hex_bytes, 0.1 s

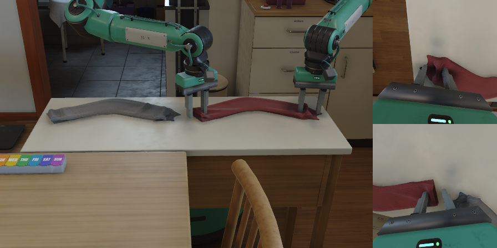R 34 556 1100, 2 100 1, -86 3 -50, 37. L 365 557 1123, -1 100 0, -99 -1 10, 40. Base. Camera 1377, 0 48 88, 100 -1 0

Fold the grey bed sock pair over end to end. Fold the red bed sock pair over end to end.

7EA80B7B18007FC81CAAC8058027AB800800800A29800800800
